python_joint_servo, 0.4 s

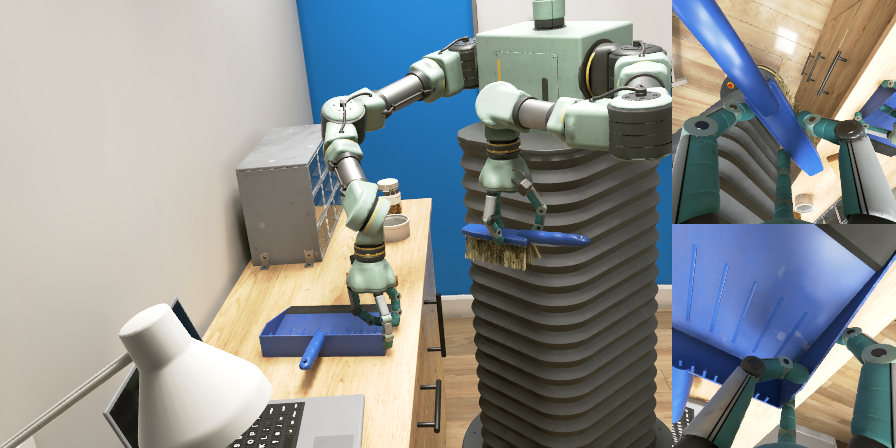R joints 83 8 -114 74 -116 72 98, 557 -19 824, 10 1 -99, -66 75 -6, 78, tips 0 20 121, 49 36 146, -49 37 146. L joints 90 39 -90 137 -126 109 67, 338 143 996, 0 -1 -100, 100 7 0, 59, tips 0 25 148, 38 -21 146, -37 -22 147. Torso joints 413. Camera 1325 1053 1542, -52 -78 -35, -80 59 -13
right.servo_j([1.454, 0.143, -1.988, 1.287, -2.024, 1.262, 1.713])
right.gripper.move(0.078)
right.move_thumb(0.000, 0.020, 0.121)
right.move_index(0.049, 0.036, 0.146)
right.move_middle(-0.049, 0.037, 0.146)
left.servo_j([1.565, 0.676, -1.577, 2.399, -2.198, 1.901, 1.178])
left.gripper.move(0.059)
left.move_thumb(0.000, 0.025, 0.148)
left.move_index(0.038, -0.021, 0.146)
left.move_middle(-0.037, -0.022, 0.147)
torso.move(0.413)

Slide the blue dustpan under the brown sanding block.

right.servo_j([1.449, 0.199, -1.978, 1.249, -2.039, 1.293, 1.920])
right.gripper.move(0.063)
right.move_thumb(0.000, 0.027, 0.113)
right.move_index(0.047, 0.026, 0.147)
right.move_middle(-0.048, 0.026, 0.147)
left.servo_j([1.567, 0.676, -1.575, 2.399, -2.196, 1.902, 1.177])
left.gripper.move(0.044)
left.move_thumb(0.000, 0.009, 0.141)
left.move_index(0.036, -0.009, 0.144)
left.move_middle(-0.034, -0.009, 0.145)
